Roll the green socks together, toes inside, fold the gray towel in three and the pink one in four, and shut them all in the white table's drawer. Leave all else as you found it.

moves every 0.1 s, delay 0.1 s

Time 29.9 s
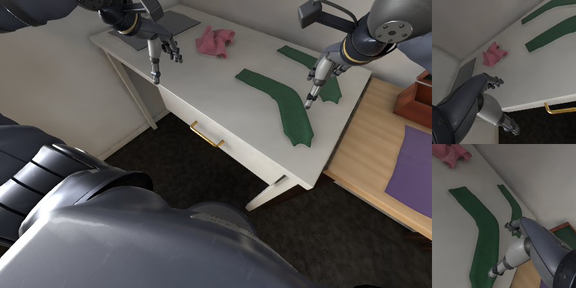C559 R561564330500600500540500592096t515488623i521606624m504606625r487607622l472604602e617539265 L464565352500600500460500408096t515512623i521394624m504394625r487393622l472396602e380524296 E524559

hold
E490499
E465497
E436494
E416493
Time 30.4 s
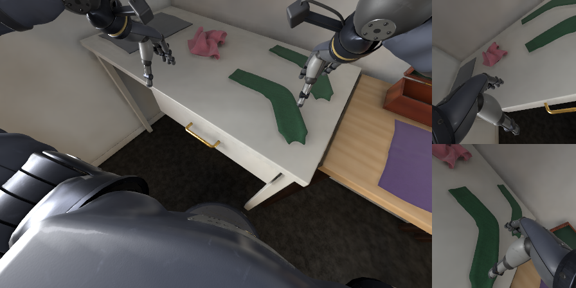C559 R554565334500600500533500594096t515488623i521606624m504606625r487607622l472604602e615539274 L455565349500600500467500406096t515512623i521394624m504394625r487393622l472396602e376524287 E520559

E418493
E441495
hold
hold
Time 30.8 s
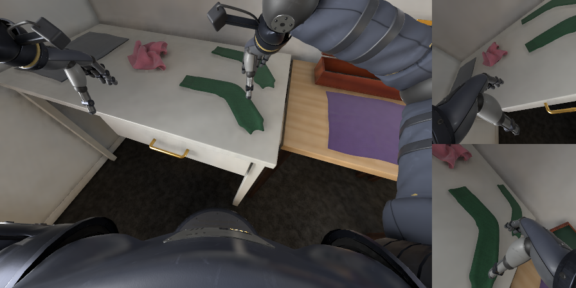C557 R520565345500600500502500600096t515488623i521606624m504606625r487607622l472604602e596540307 L421565329500600500498500400096t515512623i521394624m504394625r487393622l472396602e365525245 E501557

hold
hold
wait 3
R500498500 L500498500
R500495500e500495500 L500495500e500495500
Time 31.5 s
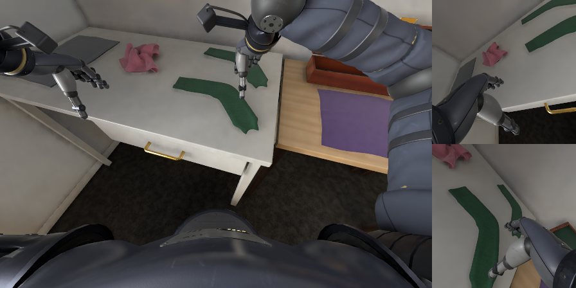C557 R517565346500600500500500600096t515488623i521606624m504606625r487607622l472604602e594540310 L418565327500600500500500400096t515512623i521394624m504394625r487393622l472396602e365525241 E500557

R500490500e500490500 L500490500e500490500
R500486499e500485500 L500485500e500485500
R500482499e500482500 L500482500e500482500
R500478500e500479500 L500478500e500479500
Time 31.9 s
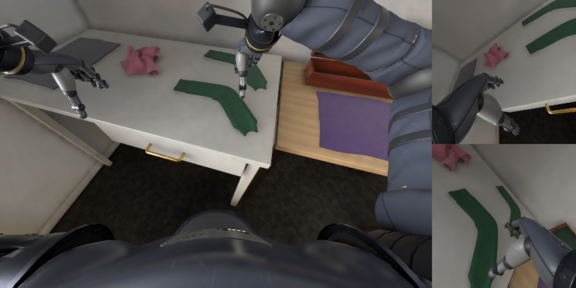C557 R517565346500600500500500600096t515488623i521606624m504606625r487607622l472604602e594540310 L418565327500600500500500400096t515512623i521394624m504394625r487393622l472396602e365524241 E500557

R500474500e499477500 L500475499e501477500
R500475500e500477500 L500476499e501477500
R500477500e500478500 L500477500e500478500
R500479500e500479500 L500479500e500479500
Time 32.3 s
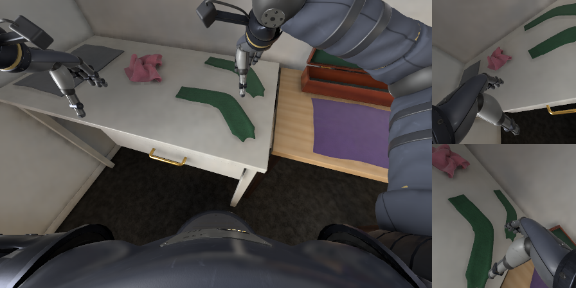C557 R517563346500600500500500600096t515488623i521606624m504606625r487607622l472604602e594538310 L418564327500600500501500400096t515512623i521394624m504394625r487393622l472396602e365523241 E500557

R500480500e500479500 L500479500e500479500
R500479500e500479500 L501479500e500479500
R500480500e500480500 L501480500e500480500
R500481500e500481500 L500481500e500481500
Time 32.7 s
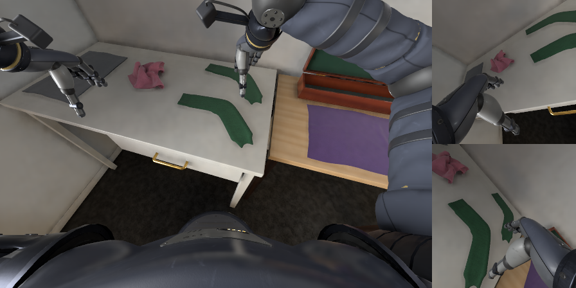C557 R517563346500600500500500600096t515488623i521606624m504606625r487607622l472604602e594539310 L418563327500600500500500400096t515512623i521394624m504394625r487393622l472396602e365524241 E500557

R500480500e500480500 L500480500e500480500
R500479500e500480500 L500480500e500480500
R500480499e500481500 L500480499e500480500
R501480499e500480500 L500479500e500479500
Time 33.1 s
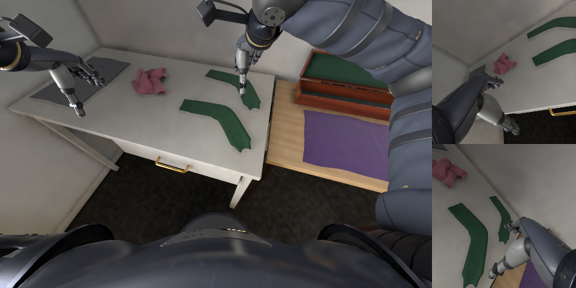C557 R517563346500600500500500600096t515488623i521606624m504606625r487607622l472604602e594538310 L418563327500600500500500400096t515512623i521394624m504394625r487393622l472396602e365522241 E500557

R500480500e501479500 L500479500e500479500
R500479500e500478500 L500479500e500479500
R500479500e500479500 L500480500e500480500
R500479500e500480500 L500480500e500480500
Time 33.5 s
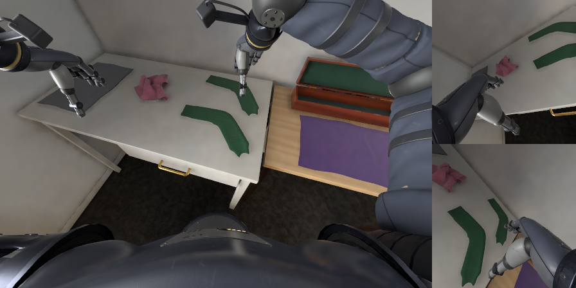C557 R517563346500600500500500600096t515488623i521606624m504606625r487607622l472604602e594539310 L418563327500600500500500400096t515512623i521394624m504394625r487393622l472396602e365524241 E500557

R500481500e500481500 L500481500e500481500
R500482500e500482500 L500482500e500481500
R500482500e500481500 L501481500e500481500
R500481500e500481500 L501480499e500481500
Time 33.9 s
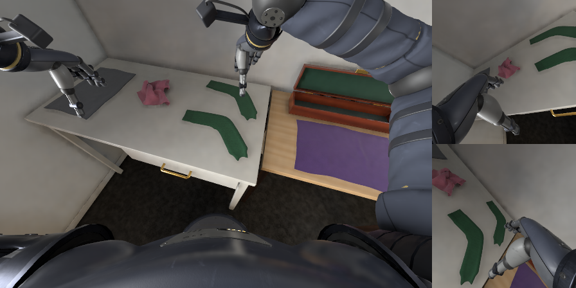C557 R517563346500600500500500600096t515488623i521606624m504606625r487607622l472604602e594538310 L418564327500600500500500400096t515512623i521394624m504394625r487393622l472396602e365522241 E500557

R501481500e500481500 L500481499e500481500
R501479500e500480500 L500480500e500480500
R500480500e500480500 L500480500e500480500
R500480500e500480500 L500480500e500480500
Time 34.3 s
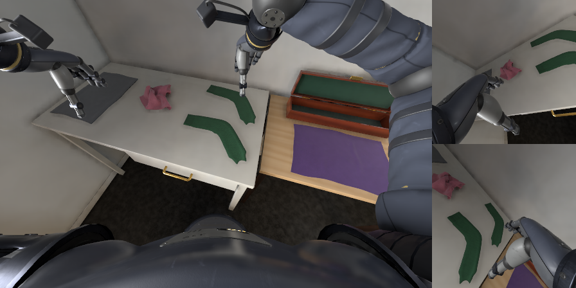C557 R517563346500600500500500600096t515488623i521606624m504606625r487607622l472604602e594538310 L418563327500600500500500400096t515512623i521394624m504394625r487393622l472396602e365522241 E500557

R500481499e500480500 L500481500e500481500
R500482499e500482500 L500483500e499482500
R500486500e501484500 L500486500e499484501
R500491500e501488500 L500491500e499489501
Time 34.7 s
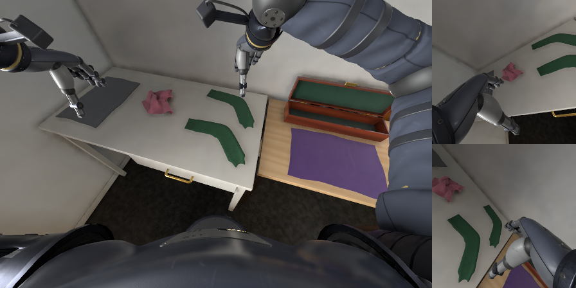C557 R517564346500600500500500600096t515488623i521606624m504606625r487607622l472604602e594538310 L418564327500600500500500400096t515512623i521394624m504394625r487393622l472396602e365523241 E500557

L500496500
hold
hold
L500498500
